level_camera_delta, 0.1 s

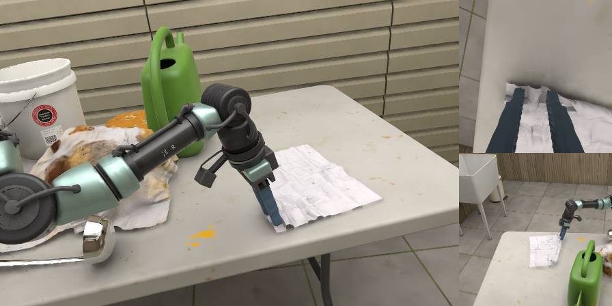R 29 426 534, 23 97 10, -38 0 92, 26. Camera 444, -6 47 88, 99 12 0

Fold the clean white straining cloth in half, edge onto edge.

R499498501
